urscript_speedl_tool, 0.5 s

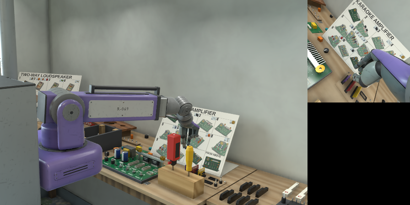R 157 499 1488, -1 100 1, 43 -1 90, 14, tips 15 34 122, 24 62 123, 6 62 123, -9 31 78, -18 32 70. Base. Camera 646, 1 21 98, 100 -3 0

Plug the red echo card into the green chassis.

speedl(in_tool([-0.046, 0.020, 0.013, 0.01, 0.00, 1.25]), a=5)
rq_move(211)
set_thumb([0.000, 0.000, 0.000])
set_index([0.000, 0.000, 0.000])
set_middle([0.000, 0.000, 0.000])
set_ring([0.000, 0.000, 0.000])
set_little([-0.001, 0.000, 0.004])
set_base([0.000, 0.000, 0.000])
